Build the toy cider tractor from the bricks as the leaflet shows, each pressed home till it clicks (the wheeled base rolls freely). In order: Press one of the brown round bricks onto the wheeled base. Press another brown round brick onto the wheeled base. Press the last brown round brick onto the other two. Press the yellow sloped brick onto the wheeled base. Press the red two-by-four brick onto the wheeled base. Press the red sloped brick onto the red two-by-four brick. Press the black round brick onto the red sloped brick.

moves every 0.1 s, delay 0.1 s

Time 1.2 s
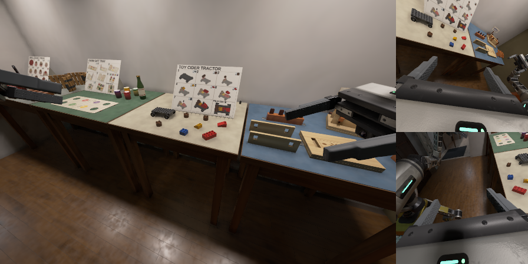C533 R544529298408538509510501599110e613564250 L420523325570544556571459442110e377560255 E514533

hold
R500498500 L500498500
R500492500e500492500 L500491500e500491500
R500483500e500483500 L500483500e500483500
R500477500e500477501 L500477500e500478501
R500475500e500476502 L500475500e499476501
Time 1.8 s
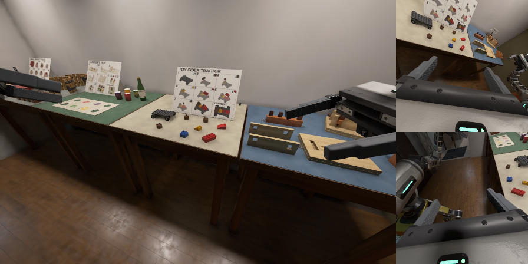C533 R544529298408538509510501599110e613565251 L420523325570544556571459442110e377560256 E514533

R500476500e500477502 L500476500e499477501
R500479500e500480500 L500480500e500480500
R500480500e500480500 L500480500e500480500
R500481500e500481499 L500481500e500480499
R500481500e500480499 L500481500e500480500
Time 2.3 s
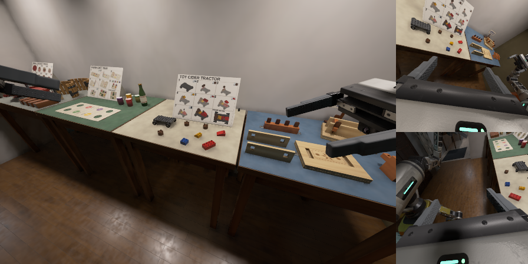C533 R544528298408538509510501599110e613563251 L420521325570544556571459442110e377558256 E514533

R500483500e500482498 L500483500e501483499
R500490500e500488497 L500490500e502489498
hold
hold
hold
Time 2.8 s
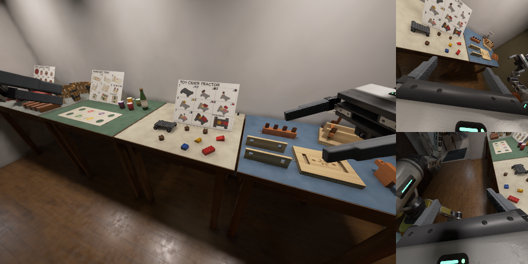C533 R544530298408538509510501599110e613564250 L420524325570544556571460442110e378560255 E514533

hold
hold
B503500500
B512500498
B524500496
B537500495
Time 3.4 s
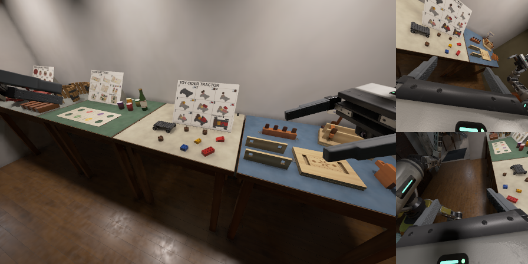C533 R544529298408538509510500599110e613564251 L420523325570543556571460442110e378560256 E514533

B547500494
B555499492
B560499491
B563500491
L500500500 B563500491
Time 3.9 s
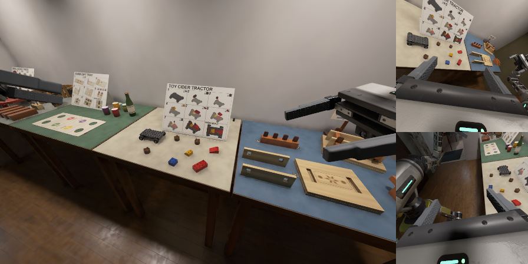C533 R544529298408538509510501599110e612564248 L420523325570544556571460442110e376560252 E514533

B560499492
B554499492
B545500493
B535500495
B524500497
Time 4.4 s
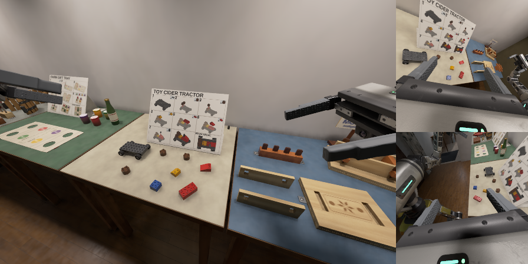C533 R544530298408538509510501599110e613564250 L420523325570544556571459442110e377560255 E514533

B512500498
B502500503
B499500511
B499500520
B500500529
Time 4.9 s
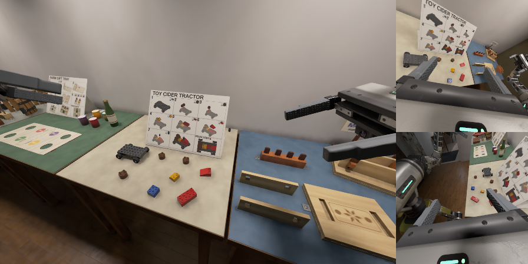C533 R544529298408538509510501599110e613564251 L420523325570544556571460442110e378560256 E514533

L499500500 B501500538
B501500547
R499500501 B501500555
B500500561
L499500499 B500500567
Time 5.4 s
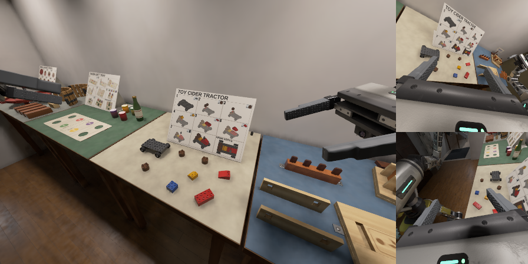C533 R543529298408538509510501599110e613564251 L420523325570544556571460442110e377560255 E514533

B500500572
B500500576
B500500578
B500500580
B500500580
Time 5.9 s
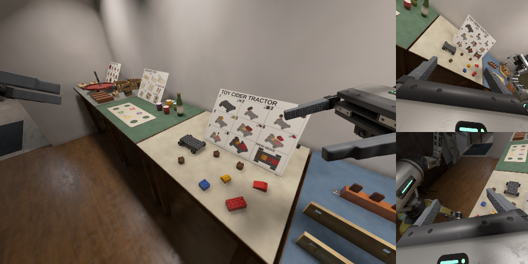C533 R543529298408538509510501599110e614564247 L420523325570544556571459442110e379560259 E514533

B500500579
B500500577
B500500575
B500500570
B500500565
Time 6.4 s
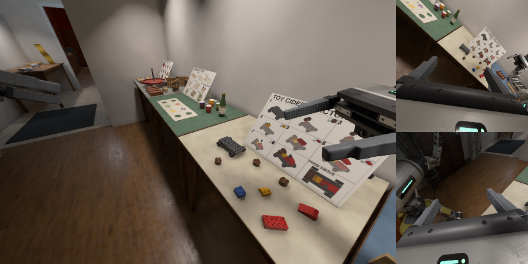C533 R543529298408538509510501599110e613564251 L420523325570544556571459442110e378560255 E514533

B500500558
B500500551
L501500500 B500500543
B500500535
L501500501 B500500526
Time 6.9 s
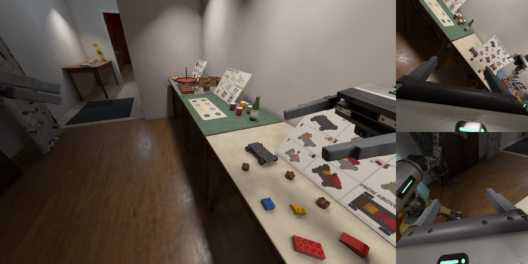C533 R543529298408538509510501599110e614564249 L420523325570544556571459442110e378560257 E514533

R501500499 B500500517
L501500501
hold
hold
hold
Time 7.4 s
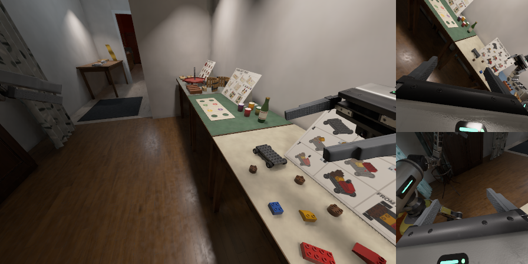C533 R543529298408538509510501599110e613564251 L420523325570544556571459442110e378560255 E514533

hold
E493501
E471505
E439511
E407517
E386521
E384521
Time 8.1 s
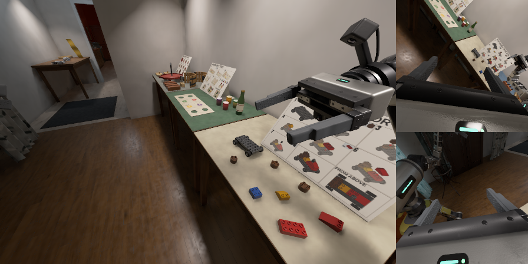C535 R532529304408538495495501600110e608563268 L406523312561544566579459454110e375559237 E506535

E400518
E432512
hold
hold
hold
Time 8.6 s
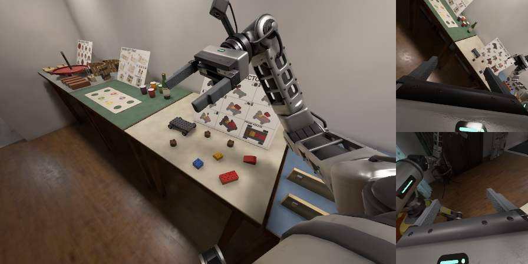C540 R489527311423538449445501584110e573561318 L376520254519544588591460500110e387557173 E475540

hold
hold
hold
R496510507501503498460
R492522516503506496460
R489533524504509493460
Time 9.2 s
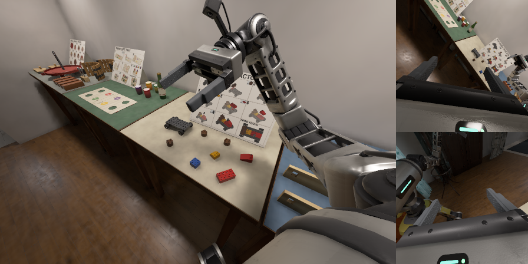C540 R486528312424539449444501583108e571561320 L375520251517544588591459503110e389557170 E474540

R486540529505511491475
R485543532505512491500
R485544532505513491500
R484544532504513491500
R484544532503512490500
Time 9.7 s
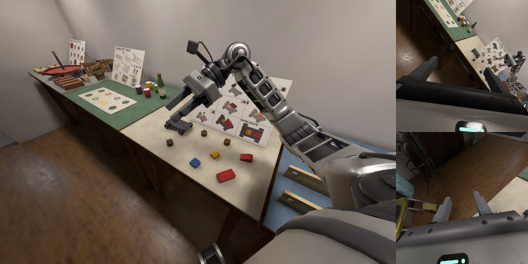C540 R480547325423553466460501592052e572564318 L375520251517544588591459503110e389557170 E474540

R485544531503512490500
R485543531503513490500
R485543531503513490500
R485542531502513490500
R485543530501512490500
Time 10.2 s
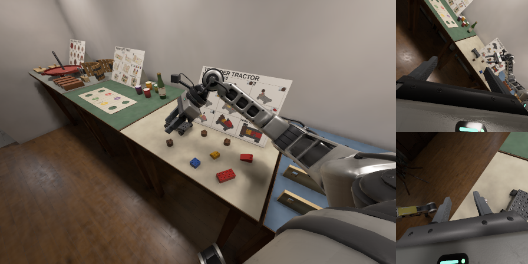C540 R471571342428568486482501598052e566566319 L375520251517544588591460503110e389557170 E474540

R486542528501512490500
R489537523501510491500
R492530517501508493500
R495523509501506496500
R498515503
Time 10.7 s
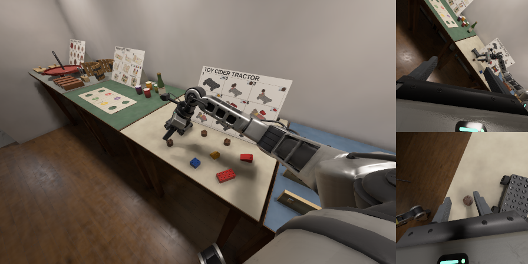C540 R464595357442581502504500600052e556568320 L375520251517544588591460503110e389557170 E474540

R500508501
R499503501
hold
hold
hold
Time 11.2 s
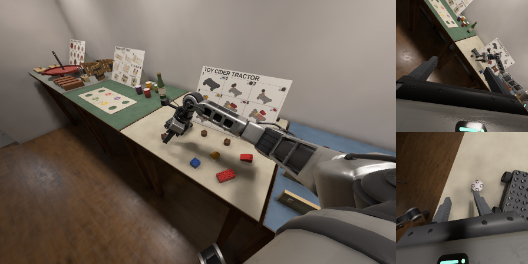C540 R463599359443582504506500600052e555569319 L375520251517544588591459503110e389557170 E474540

R497500505499499500500
R494501510499497499500
R492502513500496499500
R491502513500496500500
R493501511500497500500
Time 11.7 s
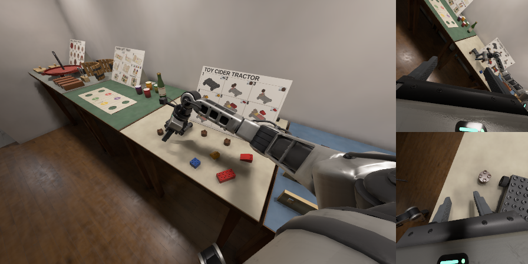C540 R461600362443582501502500600052e550568321 L375520251517544588591459503110e389557170 E474540

R496501508500498500500
R498501504
hold
hold
hold
